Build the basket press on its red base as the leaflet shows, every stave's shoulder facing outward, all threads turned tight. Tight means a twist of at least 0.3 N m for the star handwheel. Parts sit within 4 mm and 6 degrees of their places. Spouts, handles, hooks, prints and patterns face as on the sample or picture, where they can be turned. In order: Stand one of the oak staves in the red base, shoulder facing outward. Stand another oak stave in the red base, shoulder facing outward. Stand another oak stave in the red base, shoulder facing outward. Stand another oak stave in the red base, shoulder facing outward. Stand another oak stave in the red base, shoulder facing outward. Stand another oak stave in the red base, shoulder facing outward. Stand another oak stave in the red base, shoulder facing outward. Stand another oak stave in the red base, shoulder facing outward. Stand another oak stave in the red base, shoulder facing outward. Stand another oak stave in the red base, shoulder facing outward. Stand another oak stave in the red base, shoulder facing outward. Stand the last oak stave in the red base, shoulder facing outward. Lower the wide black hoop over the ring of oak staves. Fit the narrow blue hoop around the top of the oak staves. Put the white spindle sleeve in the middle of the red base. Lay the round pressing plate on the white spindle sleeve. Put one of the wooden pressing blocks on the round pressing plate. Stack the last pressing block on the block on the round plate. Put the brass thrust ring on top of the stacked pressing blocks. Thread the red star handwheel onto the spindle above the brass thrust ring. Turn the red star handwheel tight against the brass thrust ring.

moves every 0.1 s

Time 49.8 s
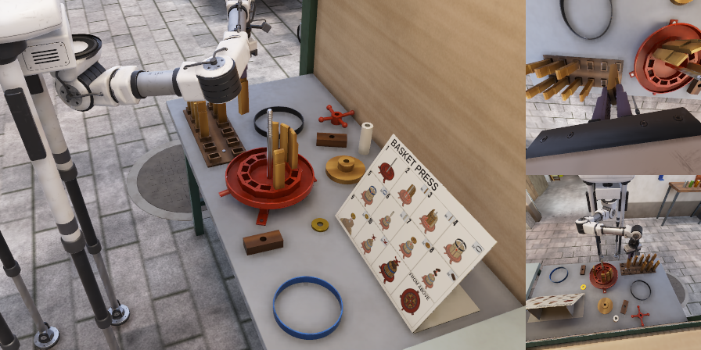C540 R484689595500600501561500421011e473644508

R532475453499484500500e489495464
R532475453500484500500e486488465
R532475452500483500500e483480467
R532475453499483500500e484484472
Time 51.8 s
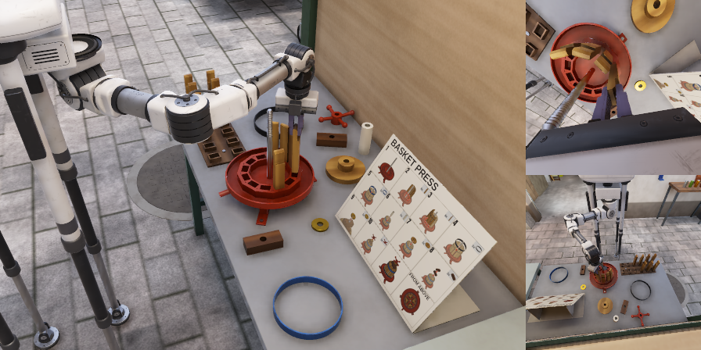C540 R522706541500600500598500481011e459649475

R499511502
R500505501
hold
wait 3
R499500500
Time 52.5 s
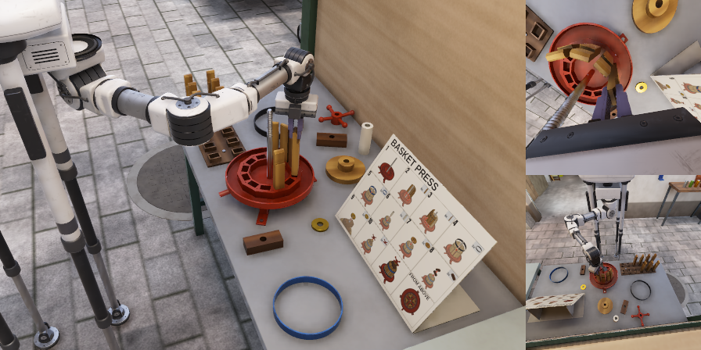C540 R522709542500600500598500481011e460651475

R499502500
R500505500
R500507500
R500511500
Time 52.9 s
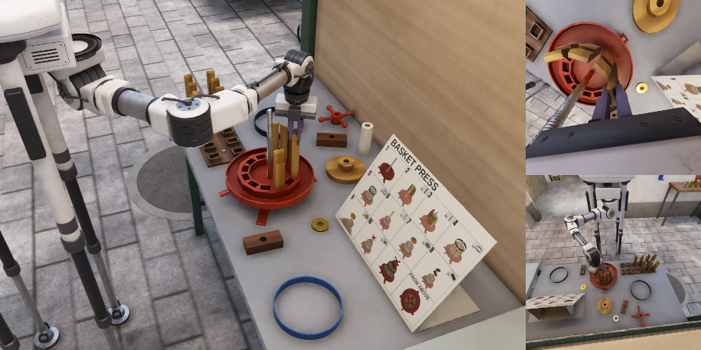C540 R522711542500600500598500481011e460652475

R499514500
R500514501
R500511501
R500506500
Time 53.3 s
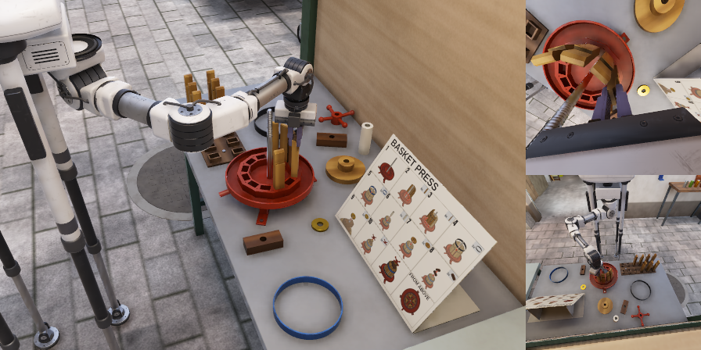C540 R522716542500600500598500481011e460655475

hold
hold
R500501500500500500519
hold
hold
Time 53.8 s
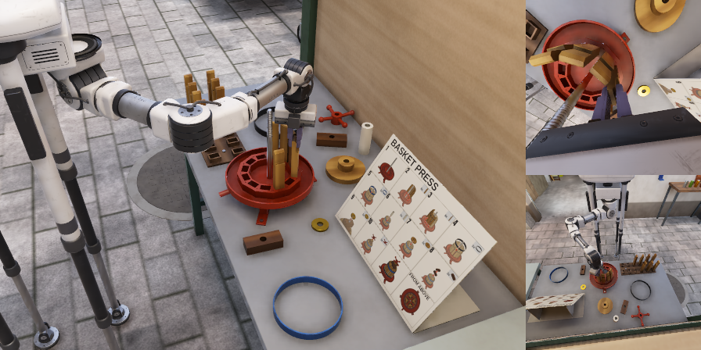C540 R522717542500600500598500481011e460655475

hold
hold
hold
R500496500
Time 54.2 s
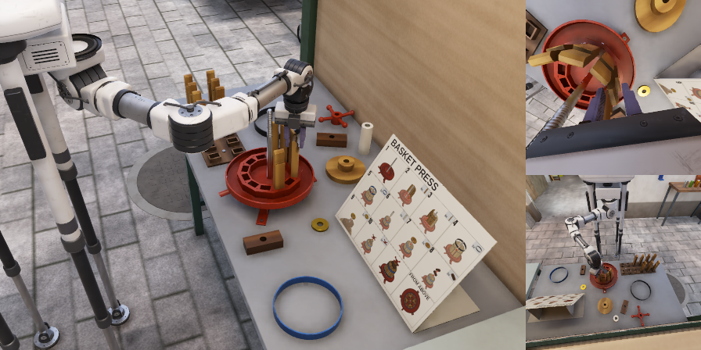C540 R522717542500600500598500481030e460656475

R500491500e499492499
R500482500e500487501
R499473501500501500500
R496473506500502500500
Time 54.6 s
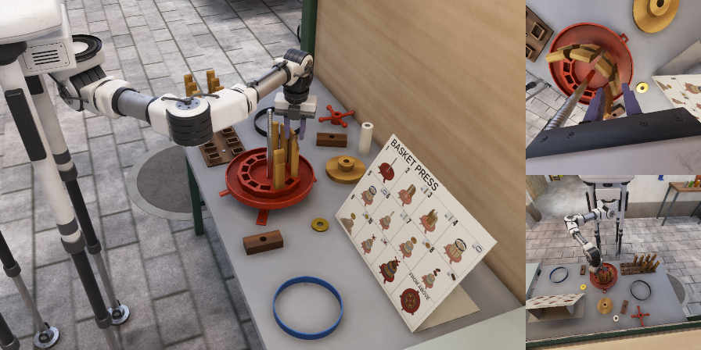C540 R521708542501600500598499480030e459651475

R491480513500505500500
R484490523500508501500
R477498534500511501500e507495511
R471502542500514500500e509493515
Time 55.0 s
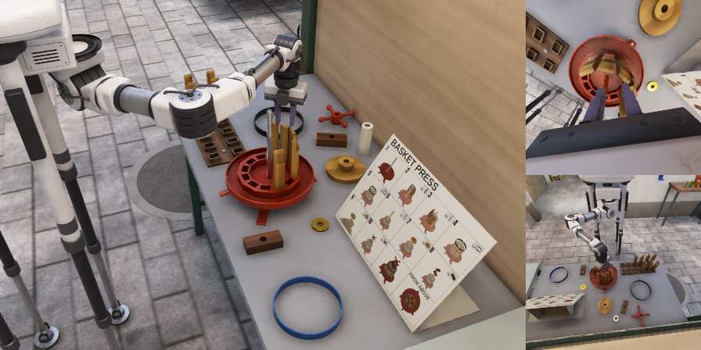C540 R513704554500600500594500466030e461648478

R467503546500516500500e511495519
R465503548500517500500e512498521
R463504547500517500500e513498525
R461504545500517500500e512497525
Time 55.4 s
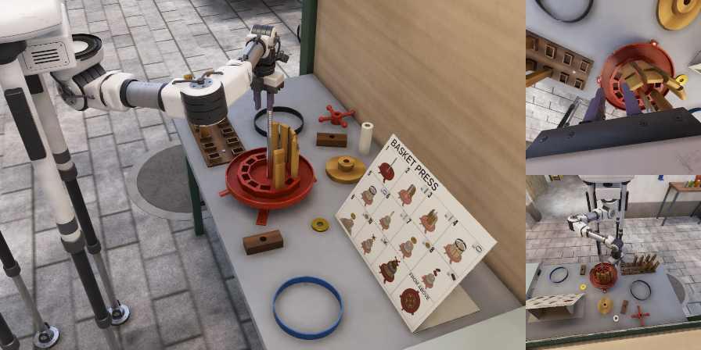C540 R498706574501600499583499444030e466646488

R460503544501518501500e512498528
R458503542501518501500e511497528
R456503539500517500500e510496529
R454503537500517500500e509495532
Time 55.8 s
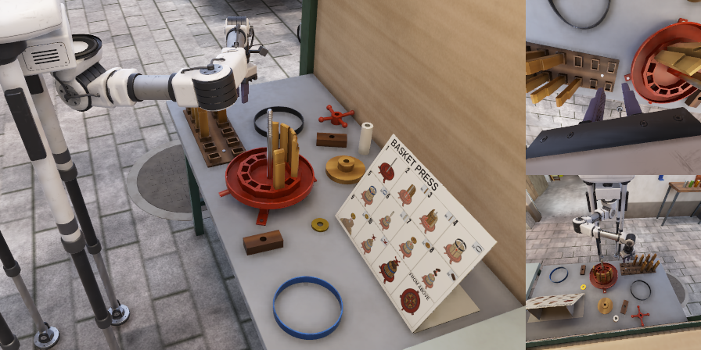C540 R479707592501600500566499425030e471645500

R452503535500518501500
R452503533500517501500
R453503531500516500500
R457504528500515500500e504495536
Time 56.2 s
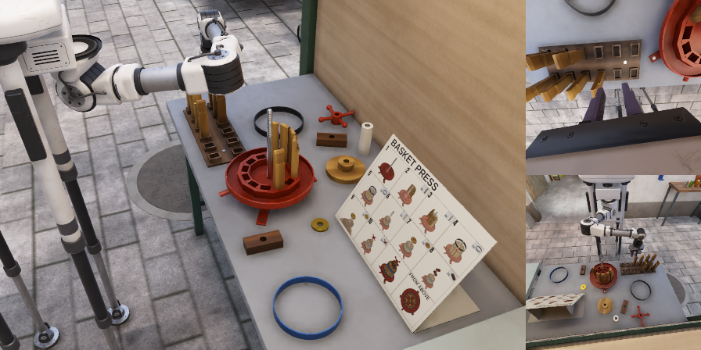C540 R458709607500600499545499411030e475643516

R464504524501513500500
R473508518501510500500
R482515511500506501500
R490518506500503501500
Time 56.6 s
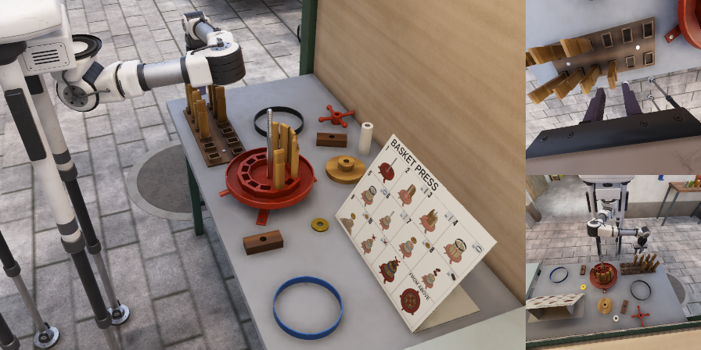C540 R448714614500600500533500406030e475644528

R496515503
R499509500
hold
R501500500
hold
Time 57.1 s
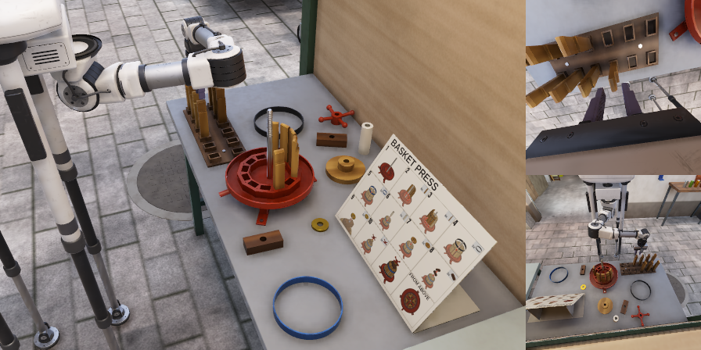C540 R447717614500600500533500406030e476646529

hold
hold
R500506500
R499513501
R499519501
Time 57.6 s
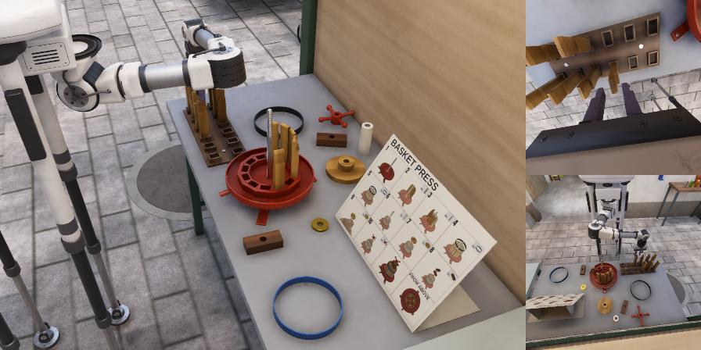C540 R447719614500600500533500406030e476648529

R499522500500499500500e501508503
R500519500
R500513500
R500507500
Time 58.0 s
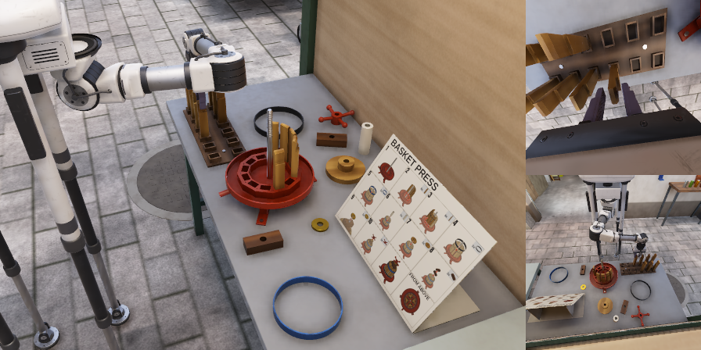C540 R447728614500600500534500406030e476651530

R500502500
hold
R500500500500500500470
hold
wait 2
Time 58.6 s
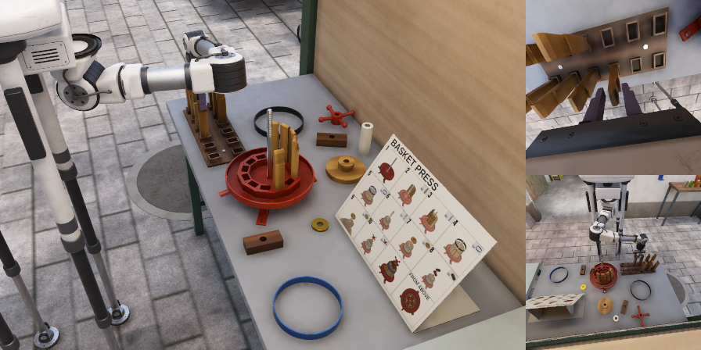C540 R447728614500600500534500406030e476652530

hold
hold
hold
hold
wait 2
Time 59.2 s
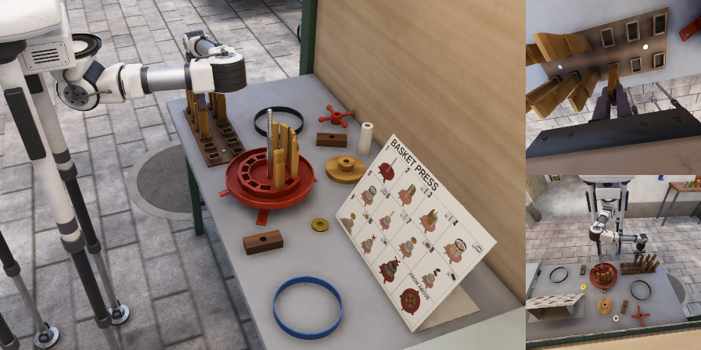C540 R447728614500600500534500406011e476652530

R500493500
R500484500
R500470500
R501458499e497476496
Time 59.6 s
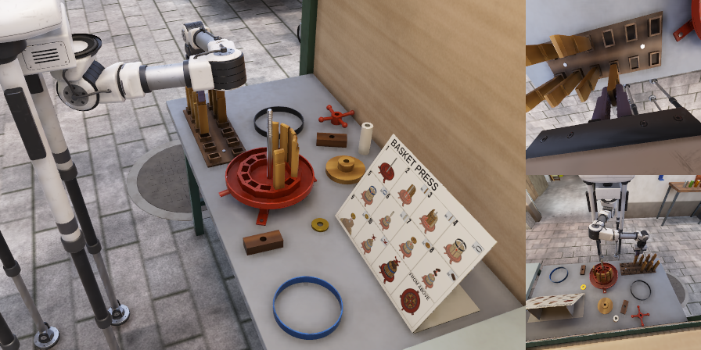C540 R447721614500600500534500406011e476649529

R505446497e496470491
R511440494500499500500e495472486
R521444489500497500500e494476481
R531452484500496500500e494482476
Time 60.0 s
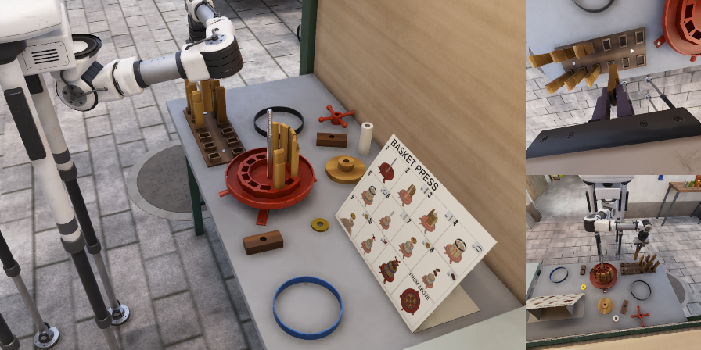C540 R452697612500600500536500407011e474637523

R542463479500495500500e495491471
R551473474500494500500e495496469
R555481471499493500500e495500470
R556486470499493499500e495502474
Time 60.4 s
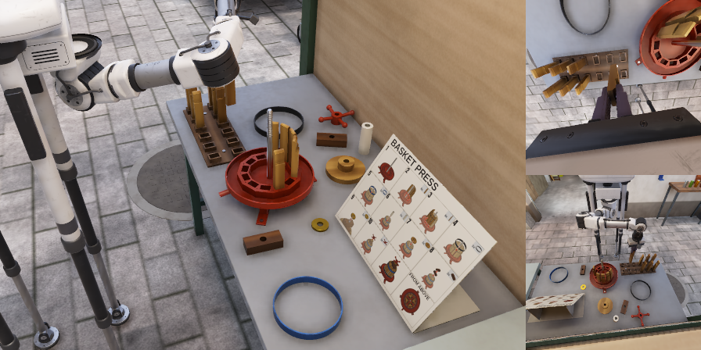C540 R476683599500600500545500411011e472634510

R555488467500493499500e495504476
R553488464500492500500e494503475
R550488459500492500500e493501476
R547487456500492499500e492501476
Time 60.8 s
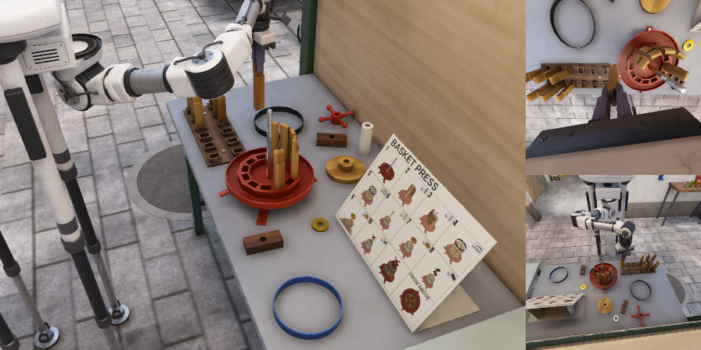C540 R498678582499600500555501416011e469636499

R542487452500492499500e491501476
R538487449500492499500e490500476
R533488446499493500500e488498475
R529488444499493500500e483487475
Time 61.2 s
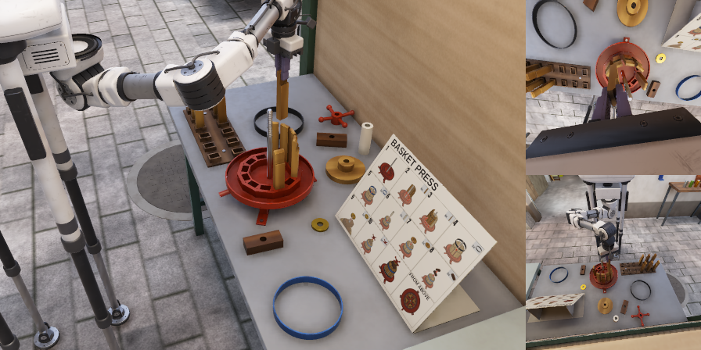C540 R512673563500600500563500422011e465636488

R526488443500492500500e482485476
R523490443500493500500e484492478
R520498448500494499500
R516507455499494499500
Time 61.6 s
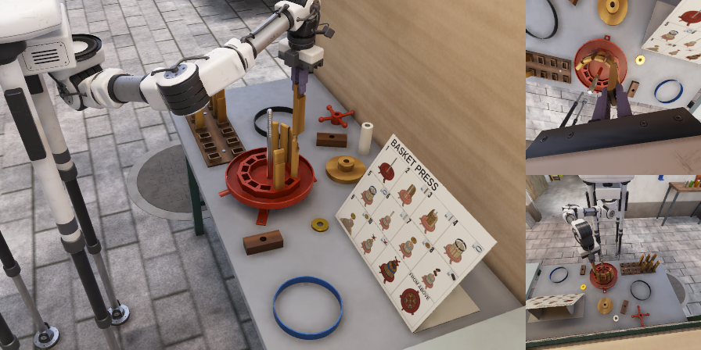C540 R523670536500600501572500430011e458633479

R511519466499495500500
R505532477500496500500e494517485
R499545489e495521486
R494553498500499500500e496524488
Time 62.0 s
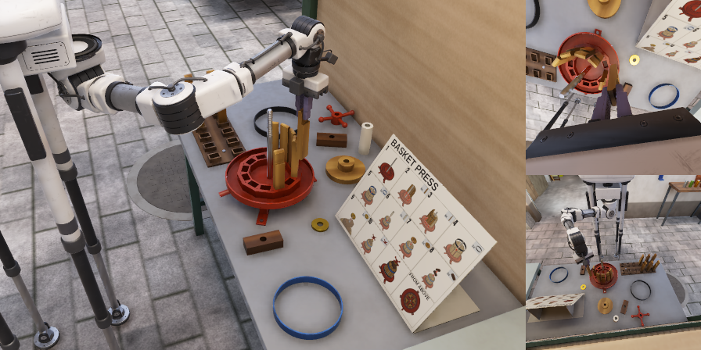C540 R525685527500600500575500434011e455640472

R492551505
R493545507
R494536506
R494528504
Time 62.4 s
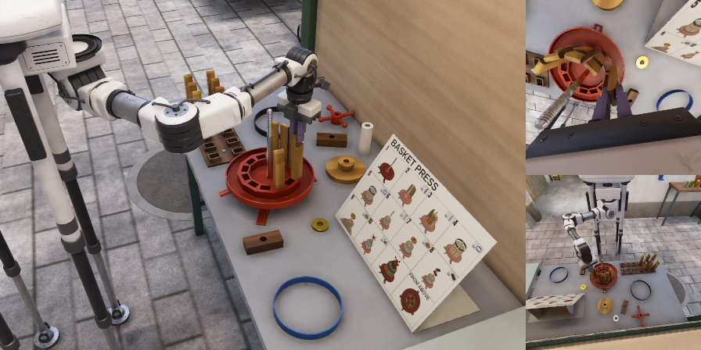C540 R522704529500600500575500434011e455651469

R496518503e499507498
R498511502e499501499
R500505501e500501500
hold
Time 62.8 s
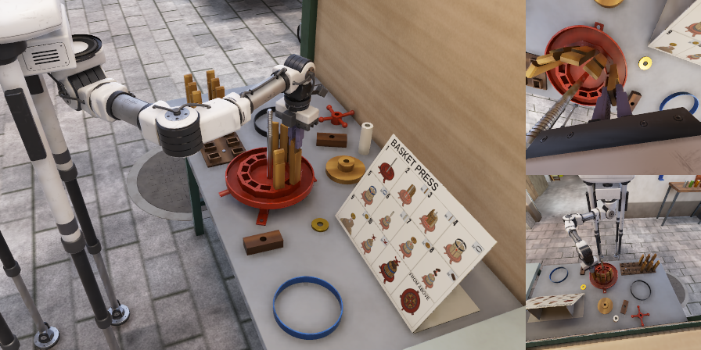C540 R521708530500600500575500434011e455653469

hold
hold
hold
R496500503
R492501506
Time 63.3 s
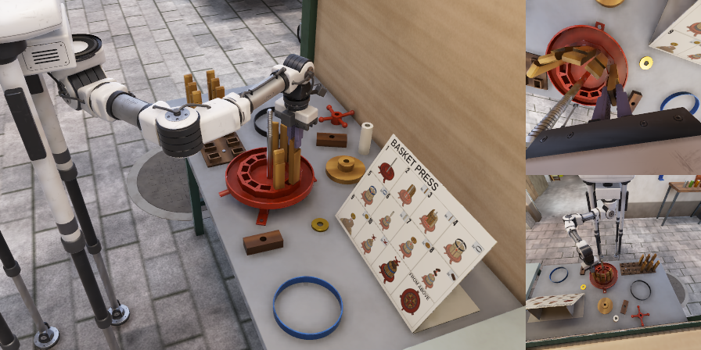C540 R520708531500600500575500434011e455653469

R491502507
R493502506
R496501504
R498501501
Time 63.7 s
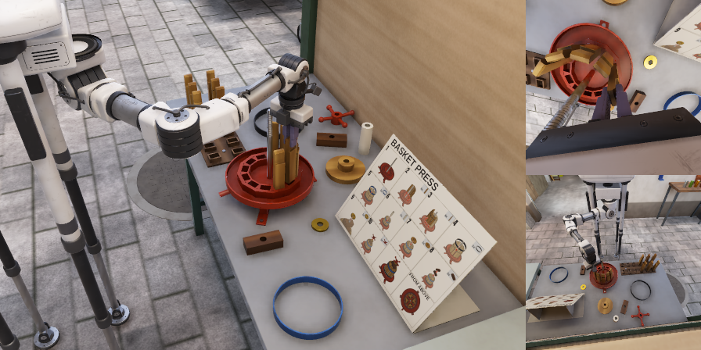C540 R518709533500600500575500434011e454654469

R499503500
R500507500
R500511500
R500514500
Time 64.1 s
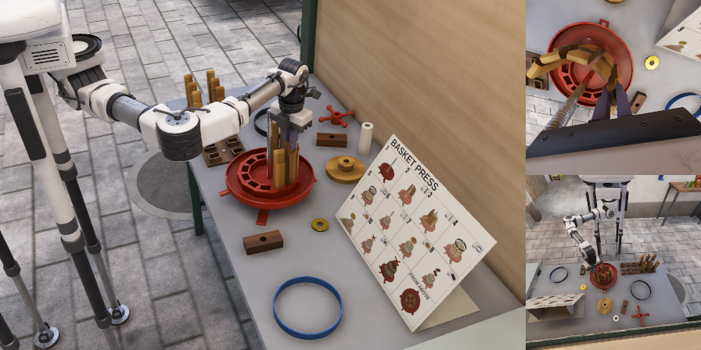C540 R518712533500600500575500434011e454655468

R500514500
R500511500e500504499
R500506501
R500502500
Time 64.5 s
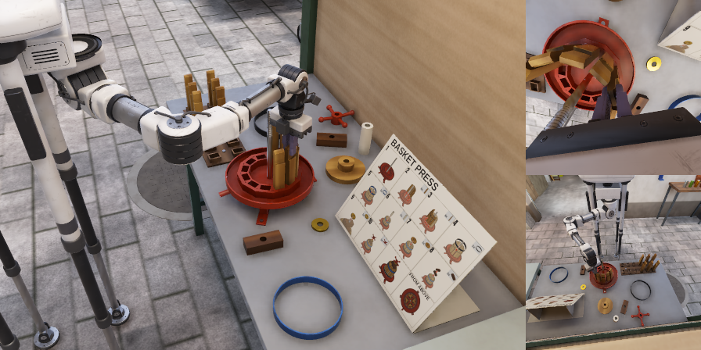C540 R518717533500600500575500434011e454658468

hold
hold
R500500500500500500519
hold
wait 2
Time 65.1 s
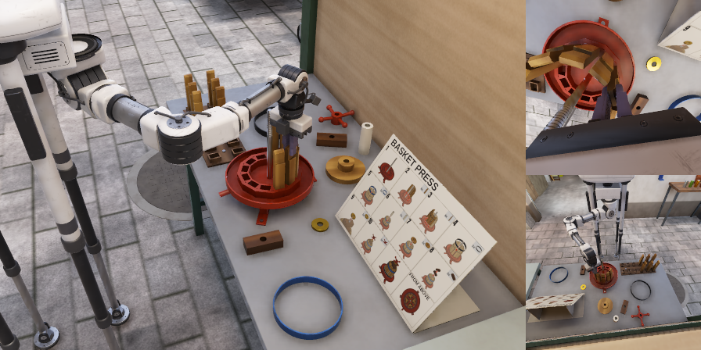C540 R518717533500600500575500434018e454658468

hold
hold
R500499500
R500493500
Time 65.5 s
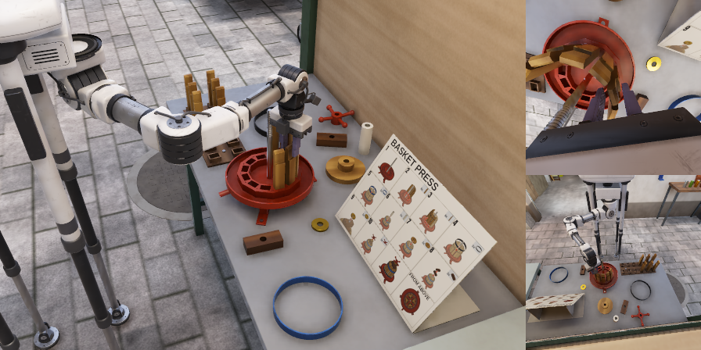C540 R518717533500600500575500434030e454658468

R500485500
R500471500e499483500
R500457500e500475502
R499446502500498500500e500473503
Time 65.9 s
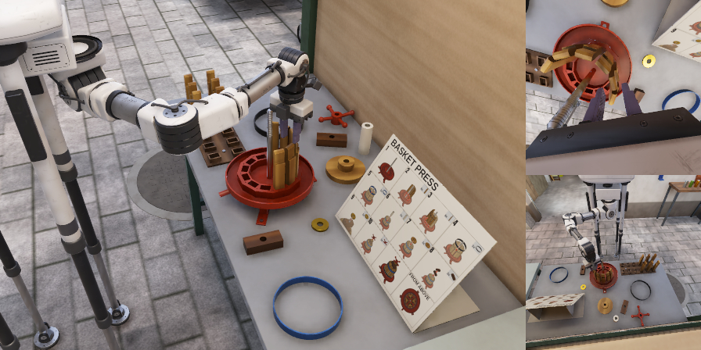C540 R518702533500600500575500434030e454651469

R497443507500494500500e501471506
R492452515500489500500
R488465523500484500500
R483481531500477500500
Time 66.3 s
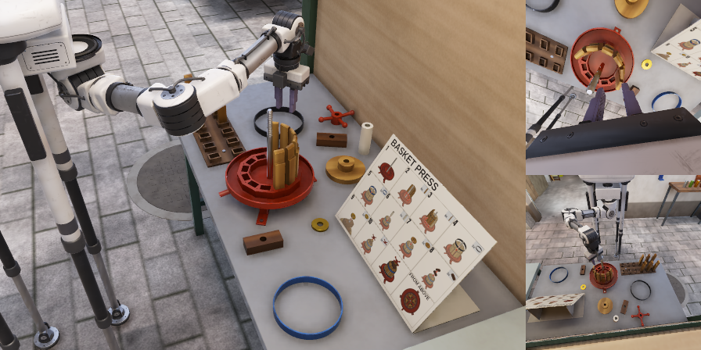C540 R513683541500600500587500450030e455641472

R479495538500472500500e511498515
R478505542500469500500e513502517
R477511544500468500500e515508519
R476514544500467500500e516510522
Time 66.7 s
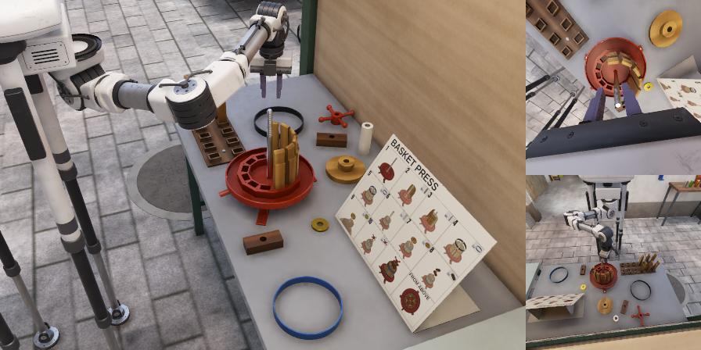C540 R504685560500600500600500495030e461642479

R476515544500467500500e516510524
R476514544500468500500e516508527
R476514545500468501500e516507530
R476514545500467501500e515508531
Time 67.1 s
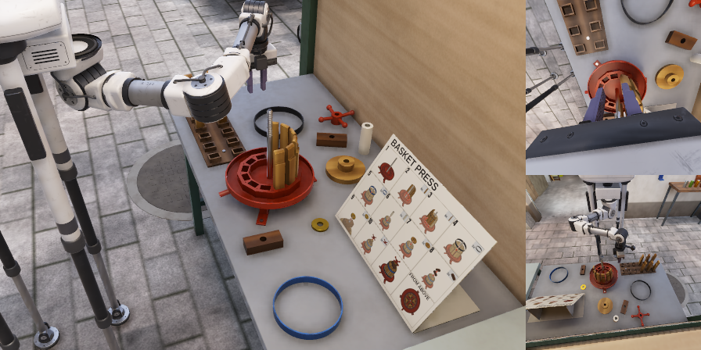C540 R493692579500600499590500543030e468646491

R476514544501467500500e514510533
R476513544501468500500e513509536
R476513544500468500500e512509538
R476514544500468500500e510508539
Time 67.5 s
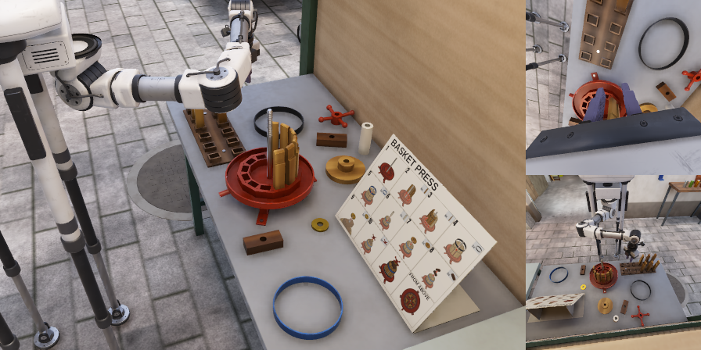C540 R484697596500600500564500577030e474650507

R476514544501468500500e508508541
R476514544501467500500e506508541
R476514544501467500500e503507543
R477514544500468500500e501507545
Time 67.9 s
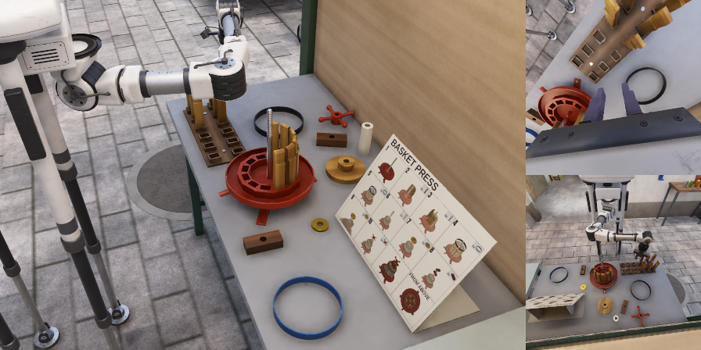C540 R472704618500600500513500599030e476653525

R477513542500469500500e499507543
R479512538501472500500e497504539
R482513532501477500500
R488516523501483500500
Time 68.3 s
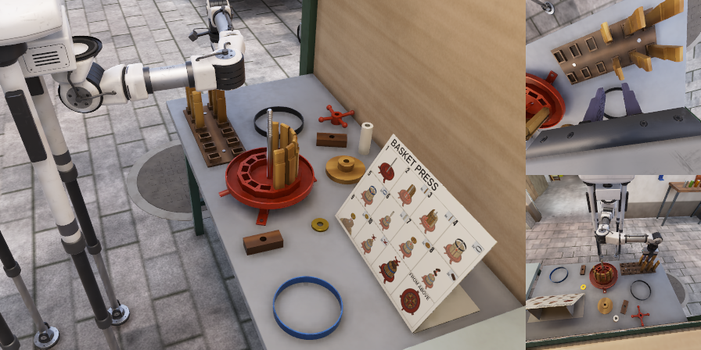C540 R464709633500600500474500597030e475655542

R493521514500489500500
R497519506
R499513502
R500507500501500500500
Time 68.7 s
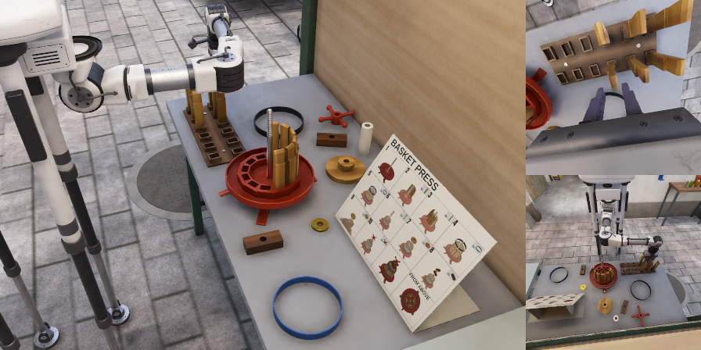C540 R463716636500600499468500595030e474660546

hold
hold
hold
hold
R498506500500499500500
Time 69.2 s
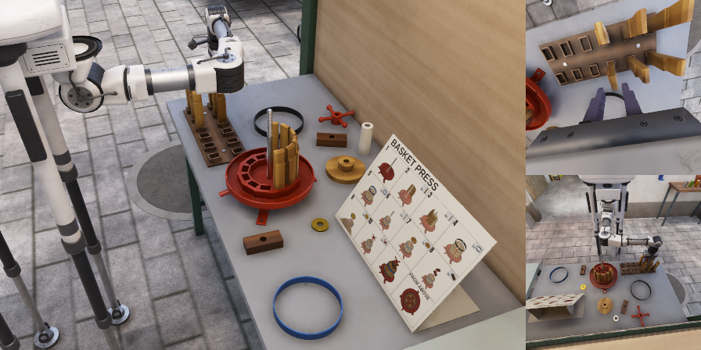C540 R463717636500600500468500595030e475660546

R497512500
R497519500500499500500
R498523500500499500500
R499520500
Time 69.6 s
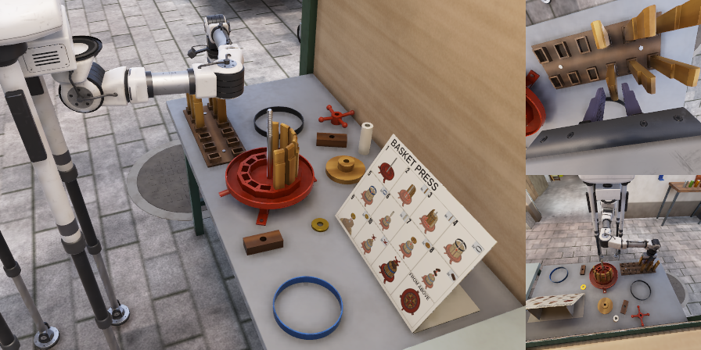C540 R461726636500600500466500594030e474665546

R500514500
R500507500
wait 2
R500500500500500500470
hold
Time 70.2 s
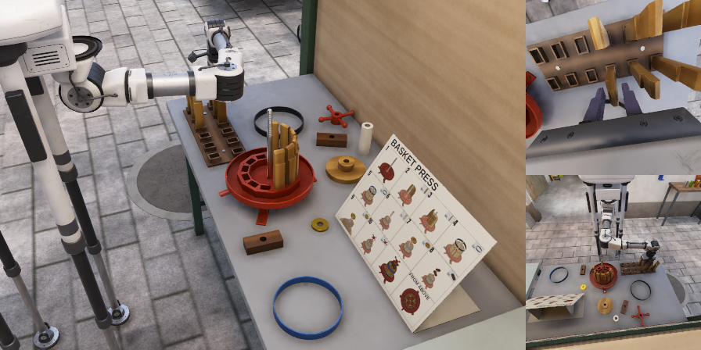C540 R461728636500600500466500594030e474667546

hold
hold
hold
hold
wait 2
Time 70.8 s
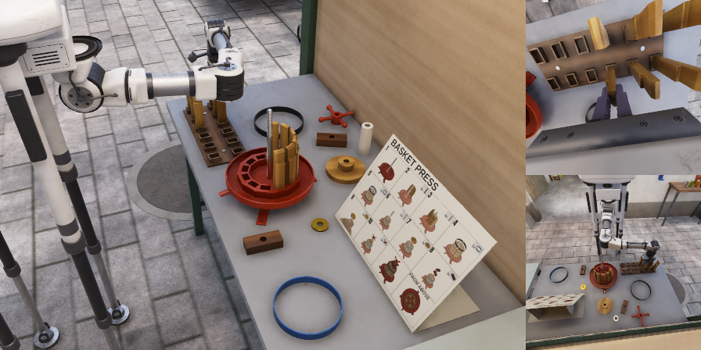C540 R462728636500600500466500594011e474667546

R500493500
R500485499e501490499
R501475498500502500500e501485499
R503469496500505500500e502483496
